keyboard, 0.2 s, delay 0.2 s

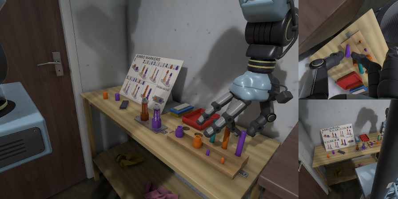R 285 255 419, 0 100 0, -100 0 -3, 19, tips 0 -24 175, 30 119 162, 0 19 176, -30 123 158. Camera 1179, 0 36 93, 100 -1 0

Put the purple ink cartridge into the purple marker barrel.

> z9 index 0 1 -1
